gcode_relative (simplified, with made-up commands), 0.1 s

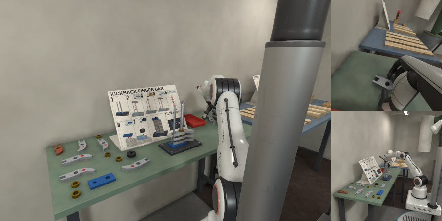R 667 -549 8, 33 -3 -94, -25 -97 -6, 25, tips 24 34 154, 24 99 156, 9 61 105, -14 57 94, -30 55 84. Base. Camera -156 380 451, 79 -53 -30, -55 -84 2

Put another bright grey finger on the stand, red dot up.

G91 G1 X-0.3 Y0.4 Z-4.2
